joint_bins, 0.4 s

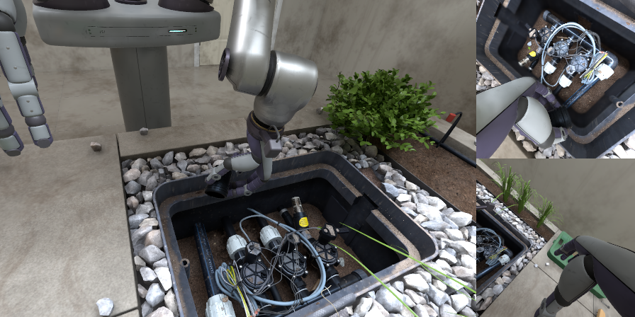R joints 6 35 101 107 -13 -124, 558 -239 816, 0 0 -100, 100 0 0, 106, tips 16 -12 136, 28 115 137, 6 116 138, -18 116 134. L joints -13 84 59 -13 53 95, 556 13 590, -36 -65 -67, -14 -68 72, 37, tips 16 -22 137, 25 -77 138, 5 -76 138, -11 -28 71. Camera 875 -184 967, -63 45 -63, 50 86 11

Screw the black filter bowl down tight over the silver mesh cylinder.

128 128 128 128 128 128 255 128 128 128 128 128 128 128 128 128 128 128 128 134 136 122 83 127 104 54 128 128 128 128 128 128 128 128 128 128 128 128
